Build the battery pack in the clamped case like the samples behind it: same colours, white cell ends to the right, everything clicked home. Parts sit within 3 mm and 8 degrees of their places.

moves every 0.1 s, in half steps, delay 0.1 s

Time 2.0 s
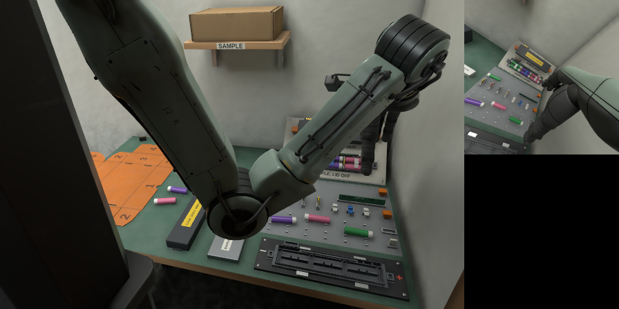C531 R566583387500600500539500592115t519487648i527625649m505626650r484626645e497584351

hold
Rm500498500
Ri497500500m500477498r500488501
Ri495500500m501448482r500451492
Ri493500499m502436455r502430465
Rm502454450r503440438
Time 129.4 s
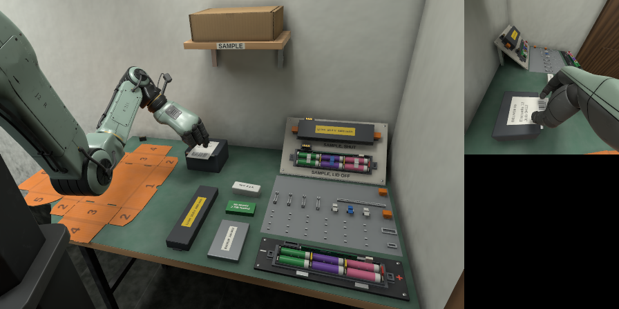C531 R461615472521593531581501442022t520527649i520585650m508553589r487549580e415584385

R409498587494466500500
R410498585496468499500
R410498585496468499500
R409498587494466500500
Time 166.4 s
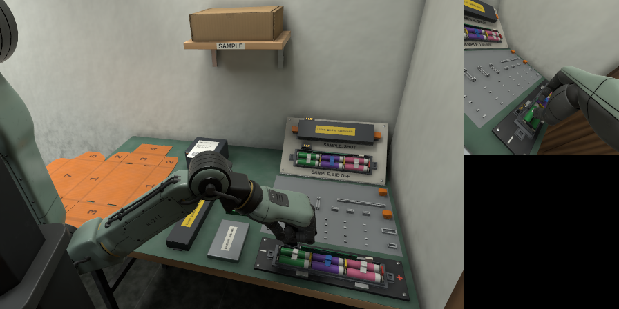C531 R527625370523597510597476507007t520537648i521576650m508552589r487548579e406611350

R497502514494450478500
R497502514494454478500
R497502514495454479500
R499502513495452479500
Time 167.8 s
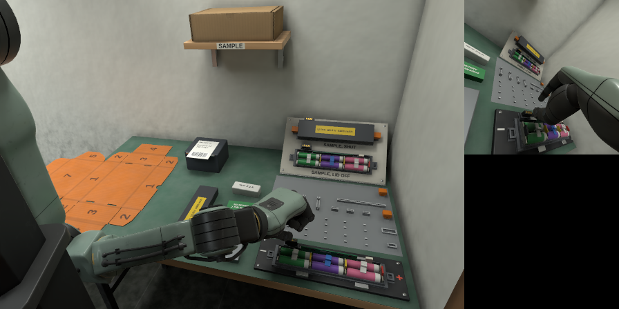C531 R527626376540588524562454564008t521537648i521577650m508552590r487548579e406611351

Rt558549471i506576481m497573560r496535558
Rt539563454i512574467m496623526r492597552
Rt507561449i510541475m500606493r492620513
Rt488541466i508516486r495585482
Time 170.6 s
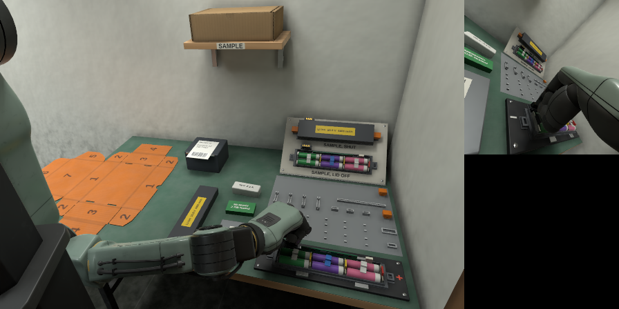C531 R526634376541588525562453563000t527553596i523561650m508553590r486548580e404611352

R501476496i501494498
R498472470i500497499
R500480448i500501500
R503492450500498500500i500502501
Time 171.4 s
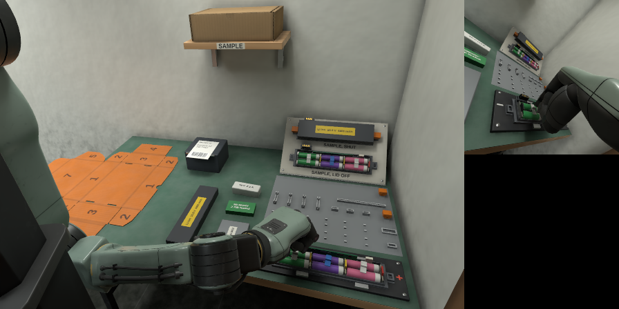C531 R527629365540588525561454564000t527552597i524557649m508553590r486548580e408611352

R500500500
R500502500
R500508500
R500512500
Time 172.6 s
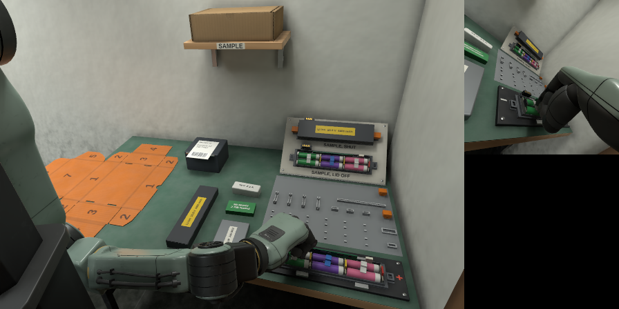C531 R526633364542587525561452564000t527553597i523561650m508553590r486548580e407611352

R503530503
R503510503i501495498
R507490501i501494498
R531484494
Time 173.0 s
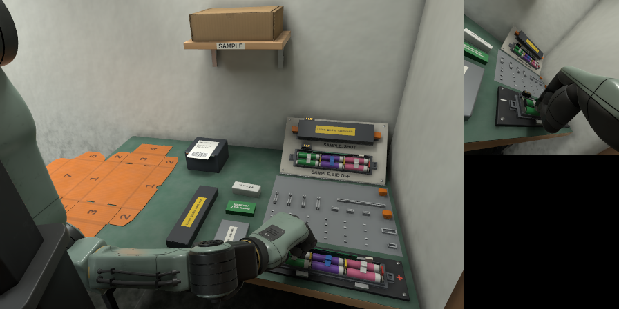C531 R527632365540588524561454564000t527552597i523556649m508553590r486548580e408611352

R553484485i500499500
R565490482i500501500
R565496482i500502501
R549498486
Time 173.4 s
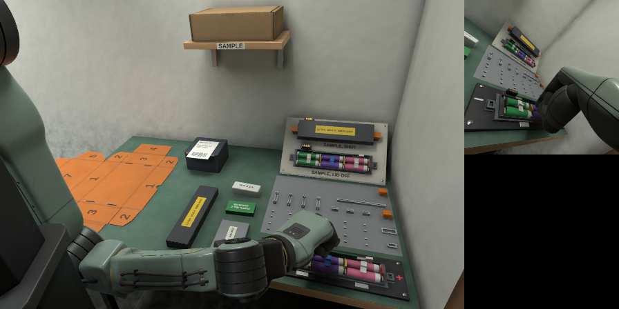C531 R540630361540588525561454564000t527552597i524556648m508553590r486548580e422611348

R527500492
R510500496
R501500499
hold
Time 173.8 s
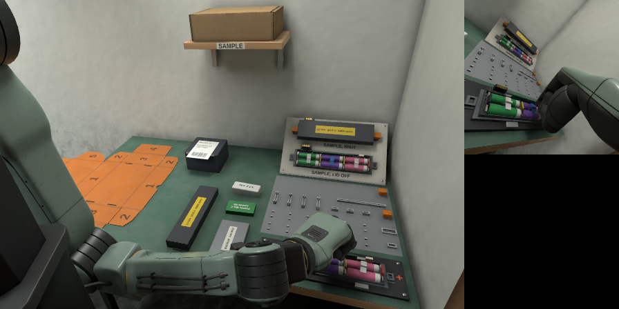C531 R544629360540588524561454564000t527553597i523558649m508553590r486548580e425610347

hold
R500506500
R500514500
R499520501
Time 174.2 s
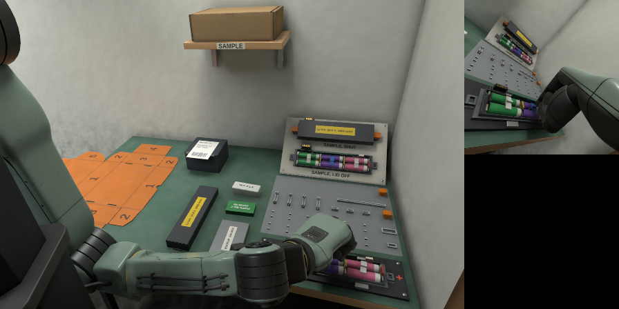C531 R544631360540588524561454564000t527553597i523558649m508553590r486548580e425610347

R497524500
R499528499
R497536500
R499536501i500497499
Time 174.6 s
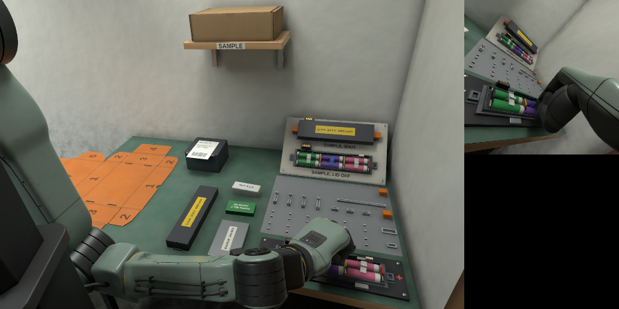C531 R544633359542587525561453564000t527553597i523562650m508553590r486548580e424610347

Ri500496499
hold
Ri501495498
R503530503i501493498
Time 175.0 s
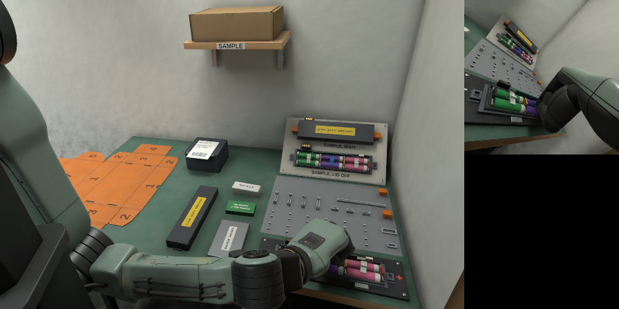C531 R543633359542587525561452564000t527553597i522561650m508553590r486548580e424610347

R503510503i501493498
R507492501
R530484495i501493498
R552482486
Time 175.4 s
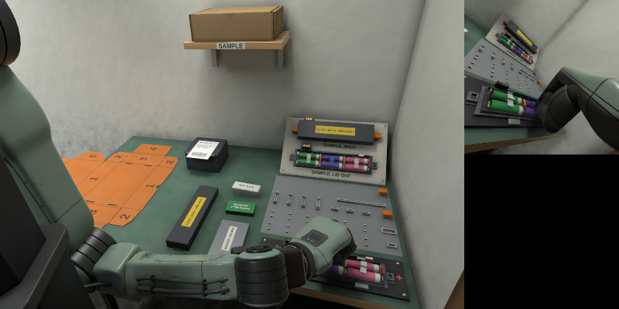C531 R546631359540588524561454564000t527552597i523555648m508553590r486548580e427610346

R563488480i500501500
R566496480
R549500486i499504501
R527500492
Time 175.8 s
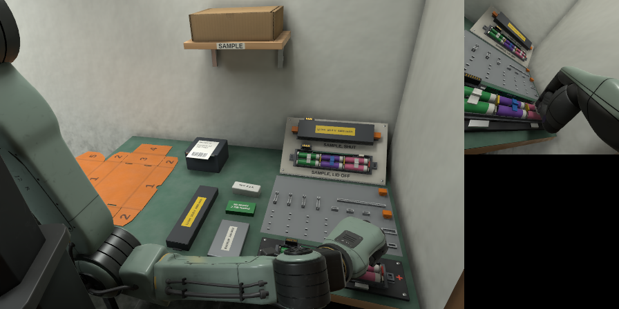C531 R560630355540588525562454564000t527553597i523556648m508553590r486548580e440607342

R511500497
hold
hold
hold
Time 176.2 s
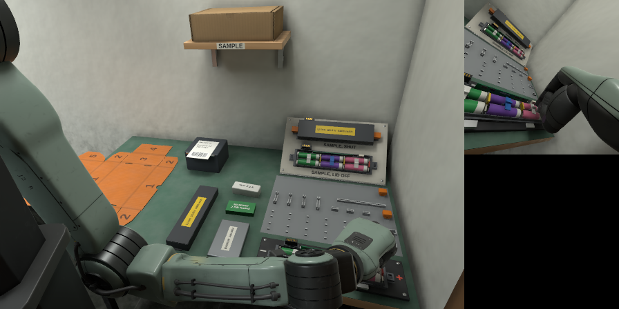C531 R561630355540588524561454564000t527553597i523558649m508553590r486548580e442606342

R487496496
R476492493
R474498495
R482510496
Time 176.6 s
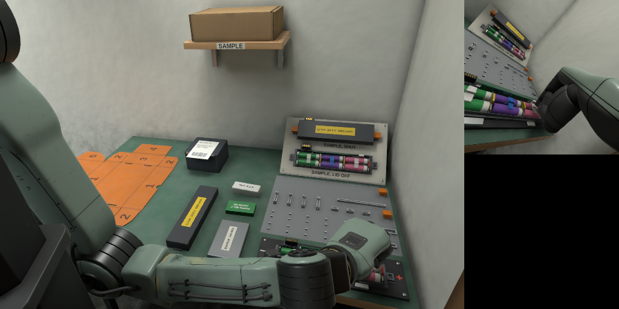C531 R557629354540588524561454564000t527553597i523558649m508553590r486548580e438607342

R491518497
R499520499
R500518500
R499512499
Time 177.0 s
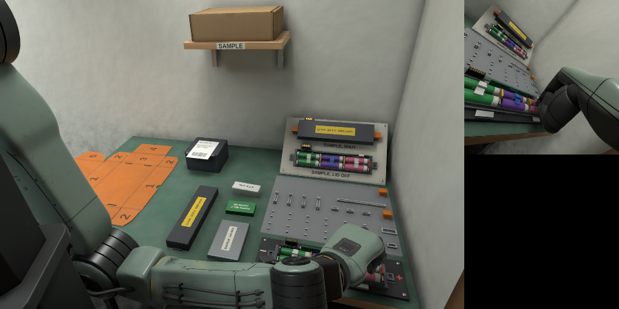C531 R556633353540588524561454564000t527553597i523558649m508553590r486548580e437608343

hold
R500502500
R503500500
R503500500
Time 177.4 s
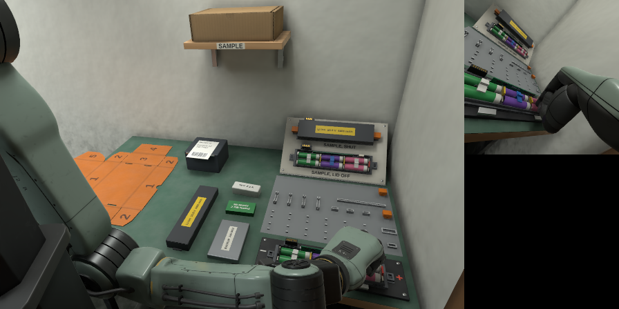C531 R556633353540588524561454564000t527553597i523558649m508553590r486548580e437608343

R503500500
R504500498
hold
hold
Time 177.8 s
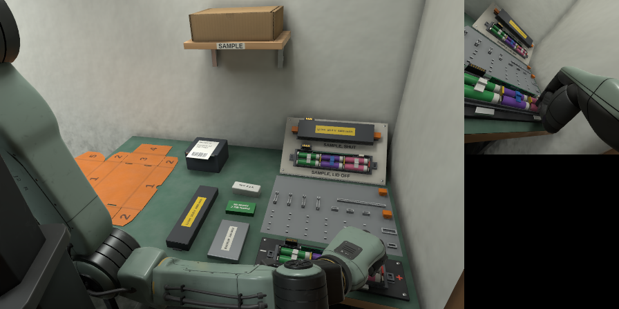C531 R557633353540588524561454564000t527553597i523558649m508553590r486548580e438607342

hold
hold
R500490500
R503482500
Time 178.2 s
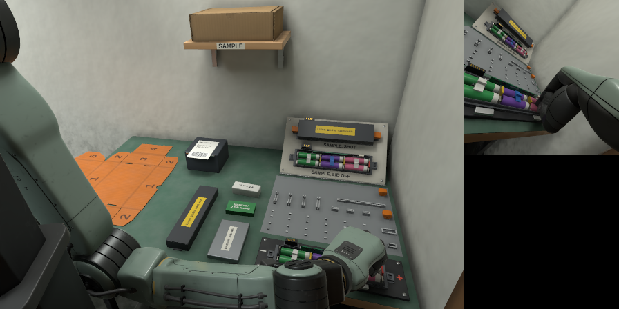C531 R557633353540588524561454564000t527553597i523558649m508553590r486548580e438607342

R510482504
R520486508
R519492507
R511498505
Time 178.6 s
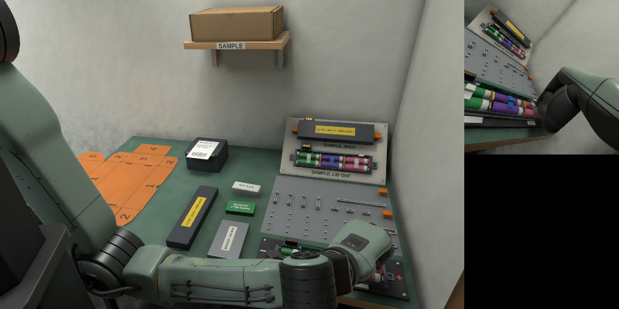C531 R560630354540588524562454564000t527553597i523558649m508553590r486548580e441607342

R506500503
R501500501
hold
hold
R500506500
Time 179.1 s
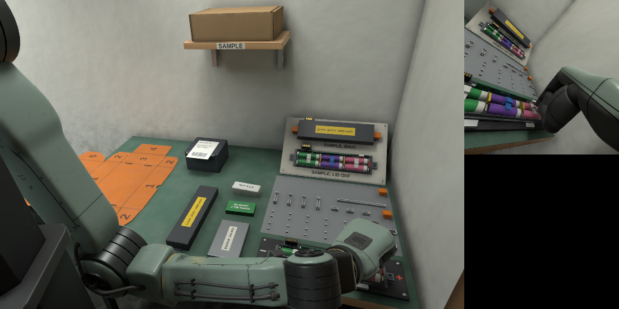C531 R561630355540588524561454564000t527553597i523558649m508553590r486548580e441606342

R500512500
R500518500
R499524499
R499528499i499504502
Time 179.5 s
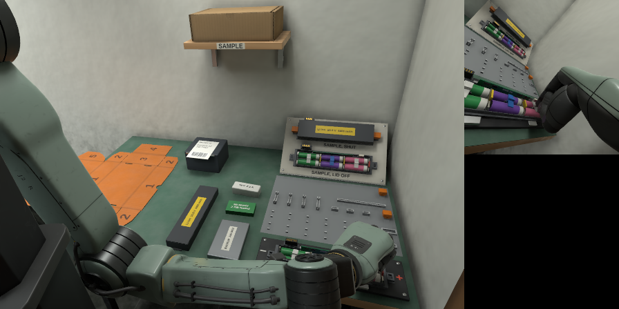C531 R561632355541588525561454564000t527553597i523559649m508553590r486548580e441606342

R497534500i499504502
R499536501i501496499
Ri501492498
Ri501493498
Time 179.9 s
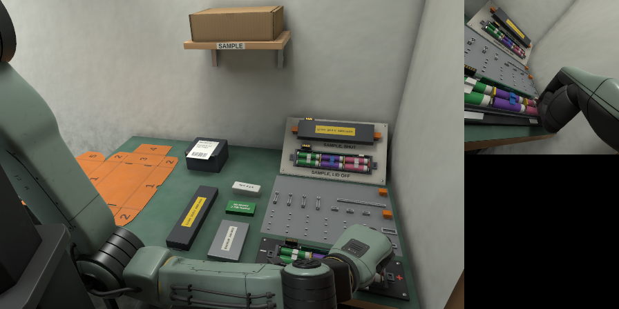C531 R561633354542587525561452564000t527553597i522562650m508553590r486548580e441606342

Ri501492498
hold
hold
R497536503i502489496
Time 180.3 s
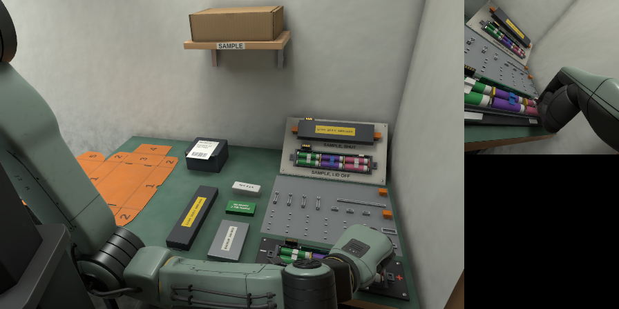C531 R561633354542587525561452564000t527553597i522562650m508553590r486548580e441607342

R496538502
R493540502
R492538503i502488496
R494538503i502487495
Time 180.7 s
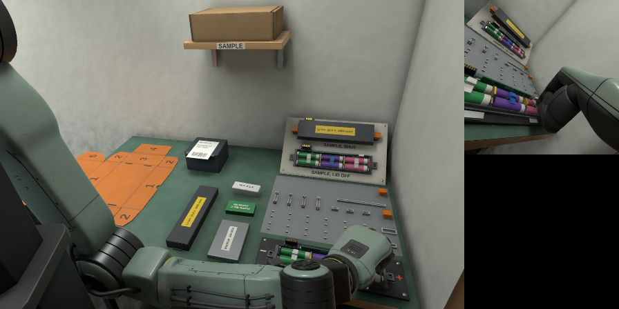C531 R560633354543587525560452564000t527553597i522564651m508553590r486548580e440607342

Ri503483494
hold
Ri503482493
Ri503484494
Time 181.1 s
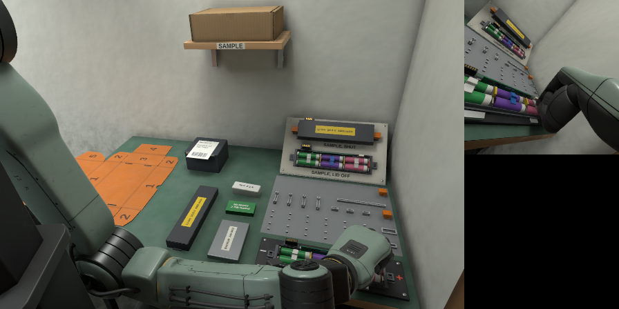C531 R560633354543587525560452564000t527553597i522562650m508553590r486548580e440607342

Ri502487495
R497534503i503485494
R496512502i503483493
R497488506i503482493
R499470527i503481492
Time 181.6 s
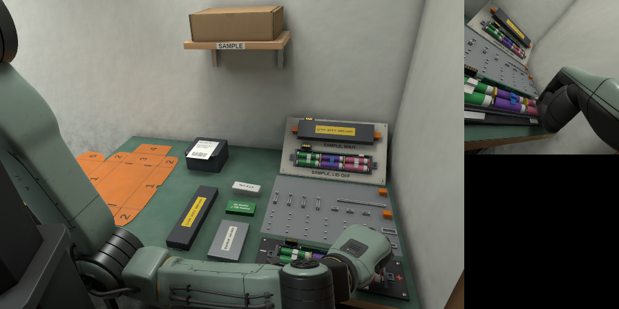C531 R560632354541588525561453564000t527553597i523558649m508553590r486548580e440607342

R498460548i502489495
R501460562i500501501
R504466565i498508503
R502478549i498507503
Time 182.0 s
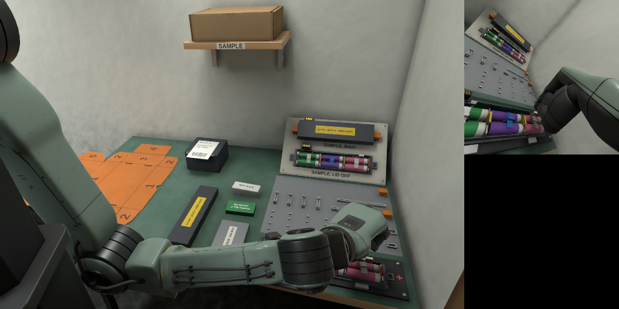C531 R560624365540588524562454564000t527552597i525550646m508553590r486548580e440607345

R501488528500500500500i499507503
R499494513i499503501
Ri500501500
R500500500
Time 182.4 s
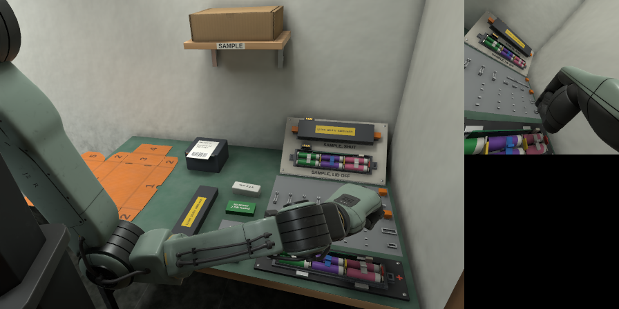C531 R560621371540588524562455564000t527552597i523556649m508553590r486548580e440607346

Ri500502501
Rt500501500
Rt500502507i498512503
Rt498493532i496533506
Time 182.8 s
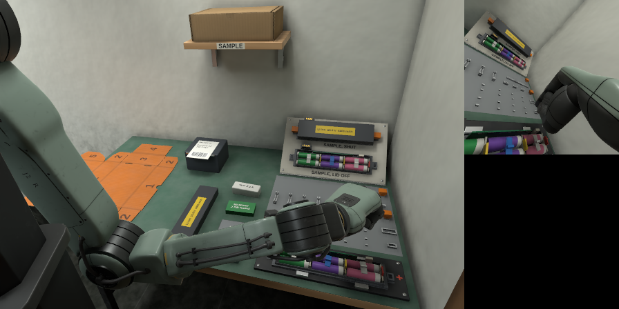C531 R560621371540588524562455564000t527552597i523557649m508553590r486548580e440607346

Rt494466550i496553503
Rt493438541i498552498
Rt495444519i500538494
hold
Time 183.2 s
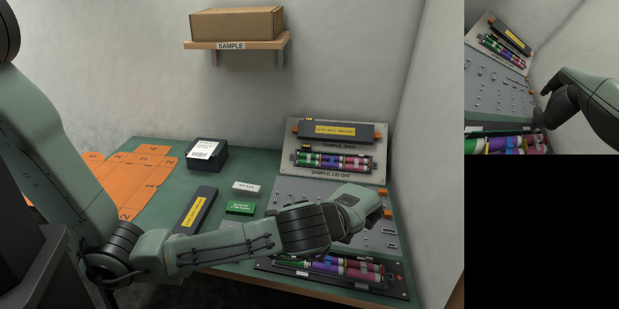C531 R560621371540588524562455564054t521509650i520612652m508553590r486548580e440607346

Rt499487498
hold
hold
hold
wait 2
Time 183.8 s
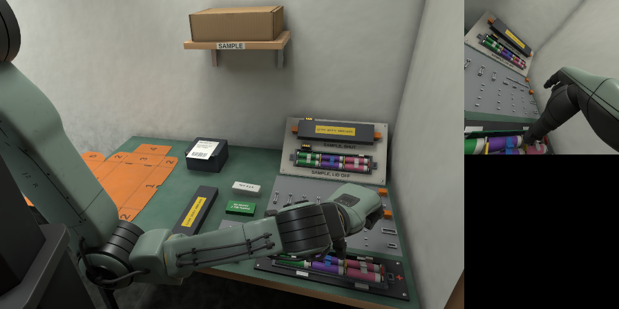C531 R560621371540588524562454564083t519487647i520625648m508553590r486548580e440607346

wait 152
R500498500
R500492500e500490500
R500482500e500480500
R500472500e500470500
R500462500e500464500
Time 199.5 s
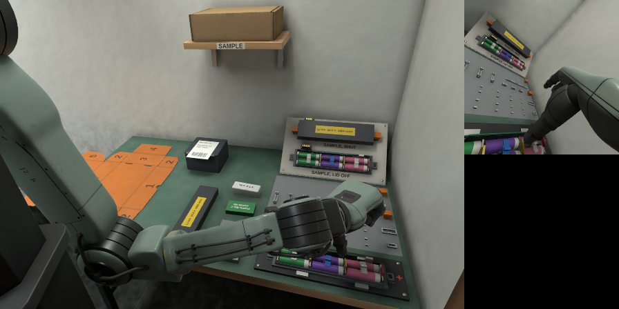C531 R560617371540588524562455564083t519487647i520625648m508553590r486548580e440603346

R500452500e501460499
R500452500e503460500
R500458500e500460500
R500460500e500460500
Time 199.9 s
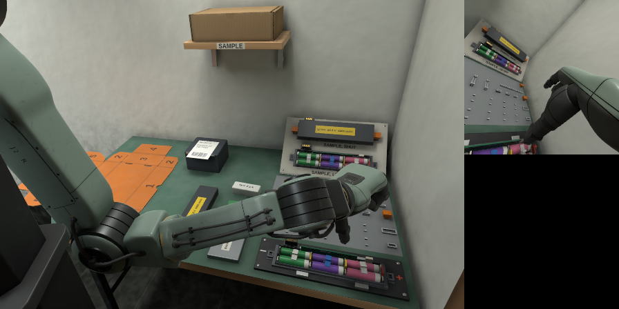C531 R561607371540588524562454564083t519487647i520625648m508553590r486548580e441594346

R500458500e500460500
R500462500e499460501
R497462500e497460500
R497460500e499460501
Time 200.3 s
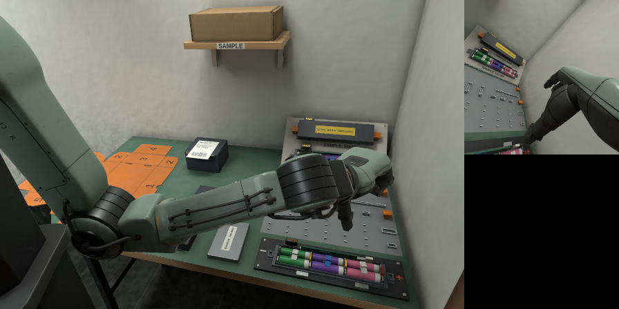C531 R560598371540588524562455564083t519487647i520625648m508553590r486548580e441585346

R500460500e500460500
R500460500e500460500
R500460500e500460500
R500460500e500460500
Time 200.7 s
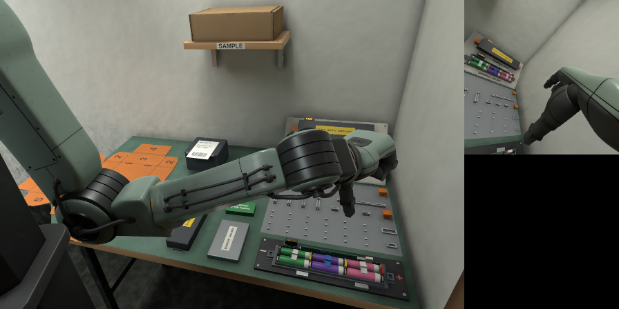C531 R560589371540588524562455564083t519487647i520625648m508553590r486548580e441576346

R500460500e500460500
R500462500e500460500
R500462500e500460500
R500460500e500460500
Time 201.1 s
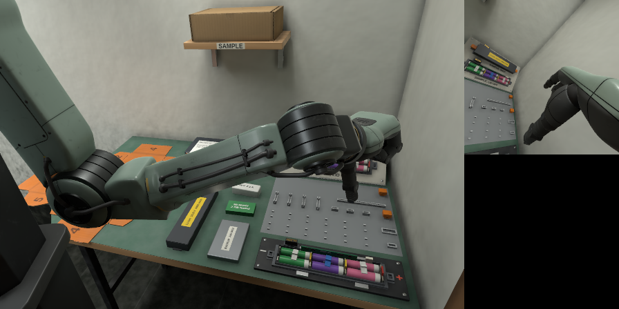C531 R560580371540588524562455564083t519487647i520625648m508553590r486548580e441567346

R500460500e500460500
R500460500e500460500
R500466500e497460500
R500476500e496464502
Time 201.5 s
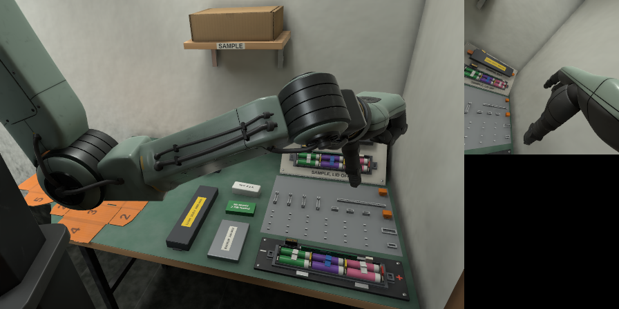C531 R561571371540588524562455564083t519487647i520625648m508553590r486548580e441558346

R500486500e497478500
hold
hold
hold
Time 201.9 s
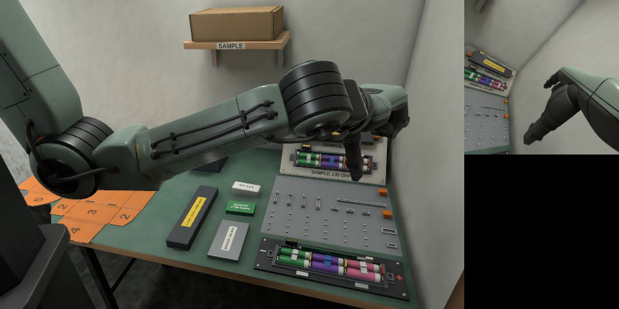C531 R561570371540588524562455564083t519487647i520625648m508553590r486548580e440555346

hold
hold
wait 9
R478512509497488500500t500508501i499490502
R452528518493472499500t500511501i499487502
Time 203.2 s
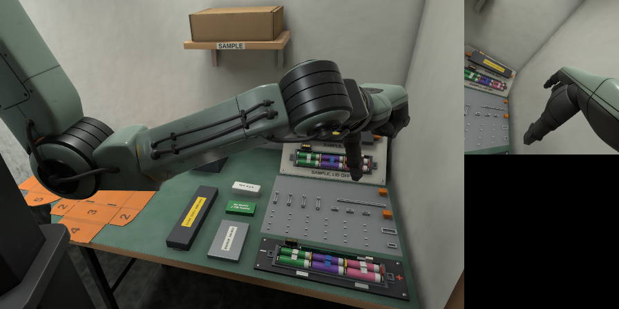C531 R559571372539589525559455567080t519489648i520623649m508553590r486548580e440555346

R430544527490456496500t500513501i500485501
R412554534487444496500t500511500i500488500
R402560539486440497500t500511500i500496500
R403560540487438499500t500505500i500496500
